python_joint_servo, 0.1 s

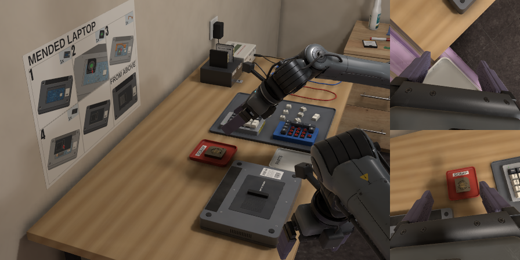R joints 39 26 -36 89 -43 -64 -100, 674 -173 138, 68 -1 -73, -1 -100 0, 94. L joints 33 60 -37 129 -84 -21 -93, 390 231 130, 23 -27 -93, -81 -59 -3, 94. Torso joints 411. Camera 312 979 797, 33 -80 -50, -92 -38 0
right.servo_j([0.680, 0.446, -0.631, 1.556, -0.751, -1.118, -1.741])
right.gripper.move(0.094)
left.servo_j([0.573, 1.050, -0.650, 2.254, -1.460, -0.375, -1.616])
left.gripper.move(0.094)
torso.move(0.411)

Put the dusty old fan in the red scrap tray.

right.servo_j([0.647, 0.414, -0.560, 1.609, -0.827, -1.183, -1.723])
left.servo_j([0.575, 1.050, -0.650, 2.255, -1.463, -0.375, -1.614])
